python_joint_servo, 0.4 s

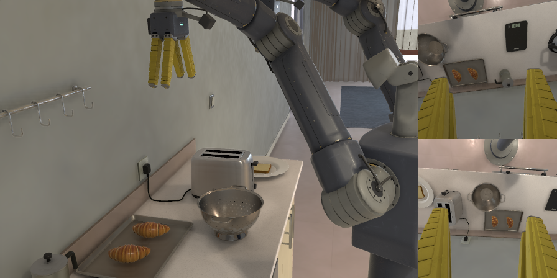R joints 153 5 -112 61 -84 142 156, 447 0 662, 0 0 -100, -39 92 0, 110. L joints 143 -15 85 80 -80 -148 5, 388 452 631, 0 0 -100, -39 92 0, 110. Camera -306 1067 780, 66 -69 -30, -73 -68 -4
right.servo_j([2.672, 0.084, -1.961, 1.059, -1.471, 2.487, 2.719])
right.gripper.move(0.110)
left.servo_j([2.488, -0.259, 1.485, 1.389, -1.392, -2.591, 0.092])
left.gripper.move(0.110)

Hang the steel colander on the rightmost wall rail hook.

right.servo_j([2.651, 0.095, -1.944, 1.077, -1.462, 2.454, 2.747])
right.gripper.move(0.105)
left.servo_j([2.487, -0.260, 1.486, 1.388, -1.392, -2.591, 0.094])
